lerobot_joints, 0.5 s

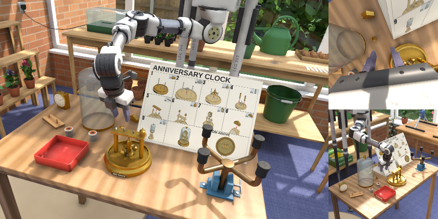R joints 50 95 -102 72 106 -97 25, 772 -155 110, -32 2 -95, 7 100 -1, 41. Torso joints 652. Base. Camera 1404 226 567, -82 -29 -50, -38 92 9
{"j1.pos": 49.9, "j2.pos": 95.2, "j3.pos": -102.0, "j4.pos": 72.0, "j5.pos": 106.1, "j6.pos": -97.2, "j7.pos": 24.6, "grip.pos": 37, "t1.pos": 652.4, "forward.pos": 0.0, "left.pos": 0.0, "turn_left.pos": 0.0}

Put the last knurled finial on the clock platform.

{"j1.pos": 46.2, "j2.pos": 93.8, "j3.pos": -108.7, "j4.pos": 70.7, "j5.pos": 101.2, "j6.pos": -102.9, "j7.pos": 3.2, "grip.pos": 37, "t1.pos": 650.7, "forward.pos": 0.0, "left.pos": 0.0, "turn_left.pos": 0.0}
